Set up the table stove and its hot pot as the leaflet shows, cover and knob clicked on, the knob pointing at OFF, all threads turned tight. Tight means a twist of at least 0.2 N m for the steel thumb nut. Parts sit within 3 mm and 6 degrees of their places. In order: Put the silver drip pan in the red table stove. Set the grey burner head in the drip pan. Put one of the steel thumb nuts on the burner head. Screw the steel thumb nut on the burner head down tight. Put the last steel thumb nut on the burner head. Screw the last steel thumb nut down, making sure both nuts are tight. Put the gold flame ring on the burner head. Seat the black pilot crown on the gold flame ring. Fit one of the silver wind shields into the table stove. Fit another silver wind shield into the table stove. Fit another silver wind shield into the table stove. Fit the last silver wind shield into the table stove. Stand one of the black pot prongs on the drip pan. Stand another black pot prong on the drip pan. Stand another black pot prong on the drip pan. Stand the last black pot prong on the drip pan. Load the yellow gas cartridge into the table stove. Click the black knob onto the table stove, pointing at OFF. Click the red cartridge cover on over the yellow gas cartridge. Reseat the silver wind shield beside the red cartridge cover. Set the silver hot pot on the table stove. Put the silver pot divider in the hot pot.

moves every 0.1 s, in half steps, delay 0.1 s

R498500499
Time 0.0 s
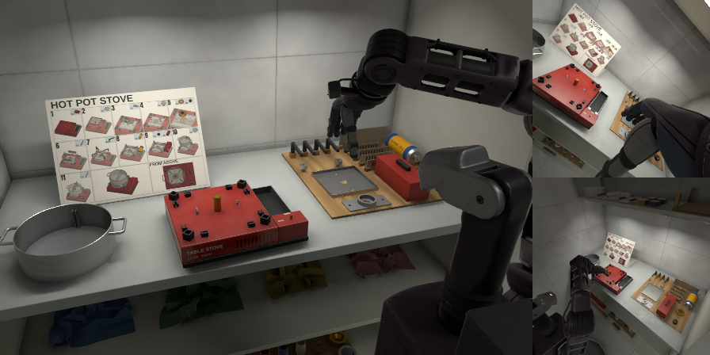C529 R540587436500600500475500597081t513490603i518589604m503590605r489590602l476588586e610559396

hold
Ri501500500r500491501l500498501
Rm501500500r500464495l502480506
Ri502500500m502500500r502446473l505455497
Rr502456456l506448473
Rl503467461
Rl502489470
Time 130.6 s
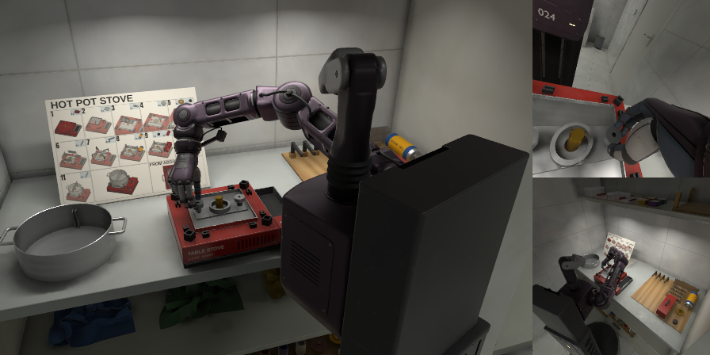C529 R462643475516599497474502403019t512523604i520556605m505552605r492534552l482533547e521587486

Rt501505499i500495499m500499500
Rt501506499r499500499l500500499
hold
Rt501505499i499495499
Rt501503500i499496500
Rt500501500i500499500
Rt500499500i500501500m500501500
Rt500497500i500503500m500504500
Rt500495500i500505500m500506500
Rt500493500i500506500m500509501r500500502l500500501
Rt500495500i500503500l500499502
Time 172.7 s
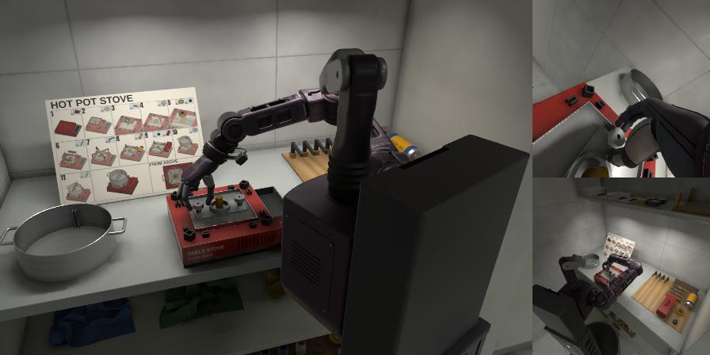C529 R464644475500600500416500445034t513516605i520562605m505562605r492534556l483533550e547594500

R498500498500398500500e436558493
R498500498500398500500e429522477
R499500496500426500500
R499498496502466500500
R500498498502492500500
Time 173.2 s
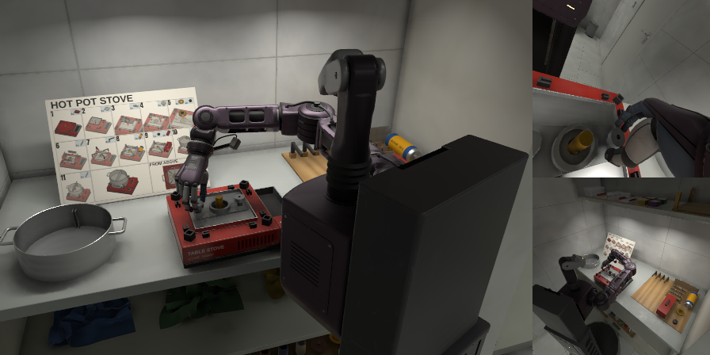C529 R464644475500600499470499405034t513516605i520562605m505562605r492534556l483533550e534601498

hold
R500500498t500504500i500498500m500497500
Rt500506500i500496500m500495500
Rt500506500i500496500m500495500
R500500498t500505500i500496500m500495500
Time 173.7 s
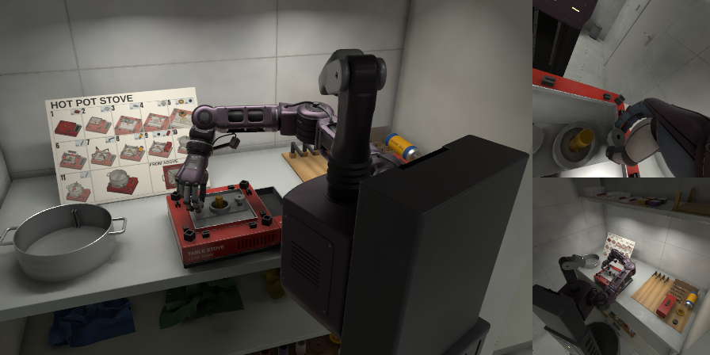C529 R464644475500600499471499404025t513521605i520559605m505558605r492534556l483533550e534601497

Rt500501499m500499499
Rt501512496i499495499m500495498r500500499l500500499
Rt502525490i498490497m499489495r500500497l500500498
Rt504534484i498484495m499483493
Rt504534483i498484494m499483492l500500498
Ri498483494m500482492r500500498l500500498
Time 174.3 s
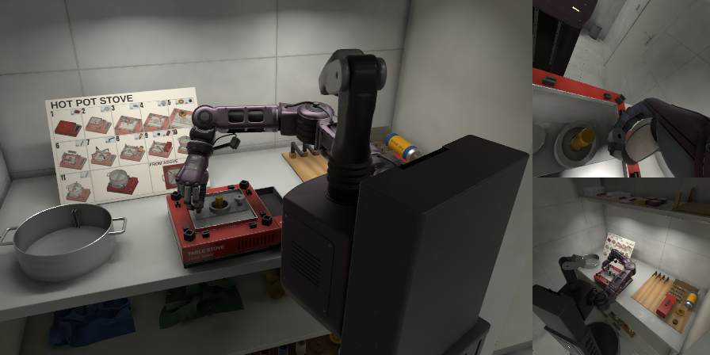C529 R464645475500600499471500404018t514525604i520555605m504556605r492534553l482533548e534601497

Rt503531486i498485495m500484493r500500498
Rt502527489i498488496m500486495r500500498l500500498
Rt500522492i499491497m500489496r500500498
R499500496500528500500t500516494i499494498m500492497r500500498l500501498e525484508
R499500496500568500500t499512497i500496499m500494498r499500498
R498500498502596500500t499508498i499498500m500496499r499500498l500501498
R498500498500602500500r500501498e560444507
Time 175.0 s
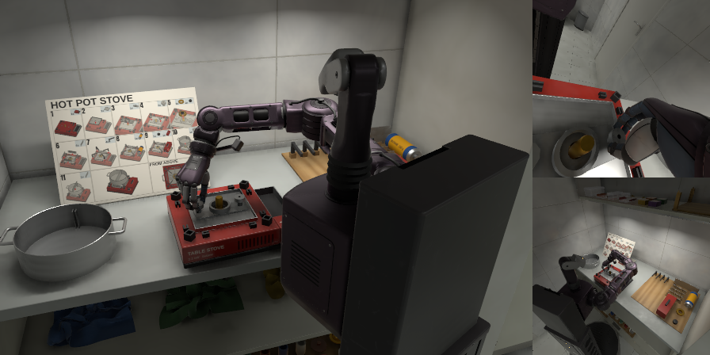C529 R464645475500600500450500413019t513524604i520555605m505555605r492534550l482534544e539598499

R498500498500596500500l500501499
R498500498498590502500t500510497r500501499e520402473
R498500500498584502500t500512497i500496499m500494498r500501499
R498498498500576500500t501513497
R498500498500570498500t501514496i499495498m500493497r500501499e474422444
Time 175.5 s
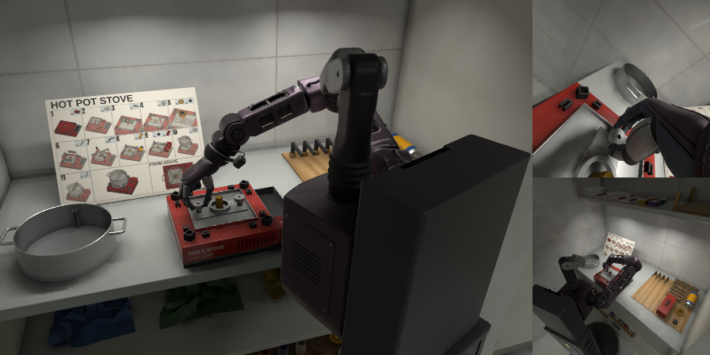C529 R464645475500600500402500478020t512524604i520555605m505556605r492535547l482535543e547577495

R500500498500572498500e481472475
R500500500500584500500t501512497i499496499r499501500
R498500502500598502500t502513496i499495498m499491497
R498498500500602502500t502518494i499491498m499489496e447504478
R498498500500602500500e441524487
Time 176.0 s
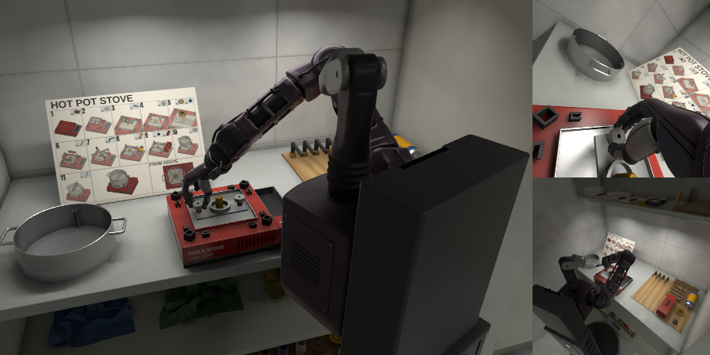C529 R464645475500600500417500555019t513524604i520556605m506556605r491536547l482535543e537567485

R498500500500602500500t501520493m499489496e432512470
R500500500500604498500t501519494i499493498m499490497e426490441
R500498500502602498500t501517495i499494498m500492497e428484429
R500498500502590500500t501514496i499496499m500493498
R502498500502554500500t500511497i499497499m500495498
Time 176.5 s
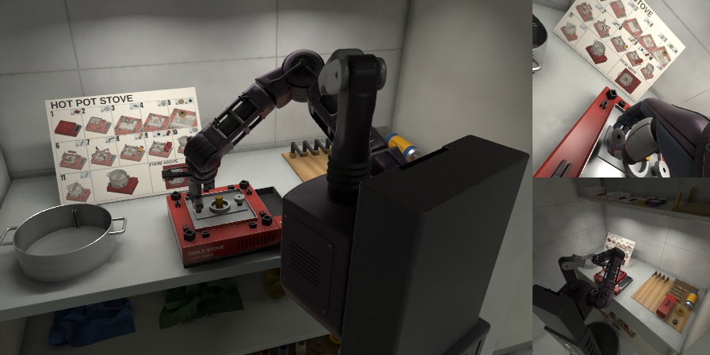C529 R464645475500600500492500600019t513524604i520554605m505556605r491536547l482535543e520568473

R502500500500520500500t500509498i499498500m500496499
Rt500507499i499499500
Rm500497499
Rt500505499i500499499m500498499
R502500498t500501500i500499500m500499500
Rt500499500i500501500m500501500
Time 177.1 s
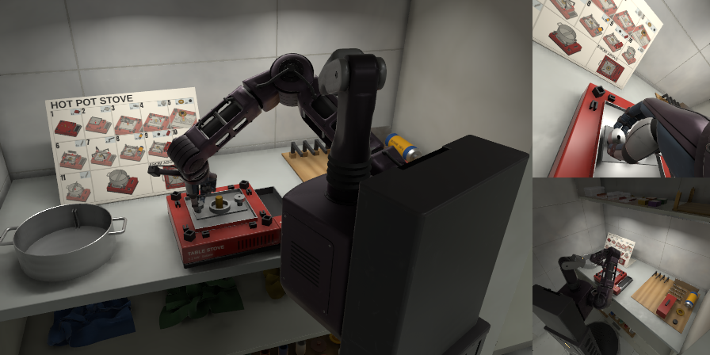C529 R464645475500600500508500600021t512523605i520555605m506556605r491536547l482535543e518568472

Rt500497500i500504500m500504500
Rt500493500i500507500m500507500r500500501l500500501
Rt500493499i500507500l500498502
Rt500496499i500504500m500503500r500498505l500499502
Ri500501500r500499503l501498504
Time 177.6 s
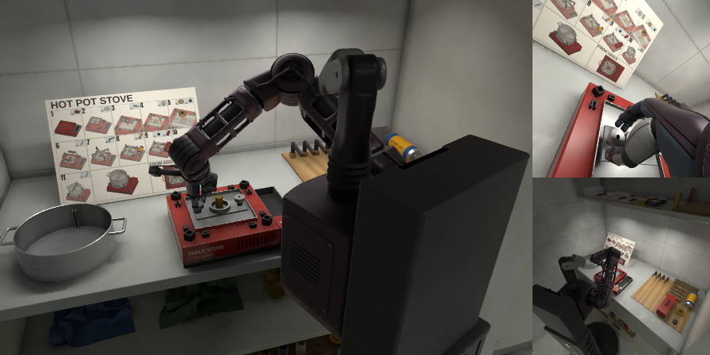C529 R464645475500600500508500600035t513515604i520563605m506563606r491535549l481534545e518568472

Rt500501500r501498504l500500503
Rr501499503l500500502
R500498498500488500500r500499503l500500501
R500500498500452500500r500500503l501499503e528488516
R500500498500416500500
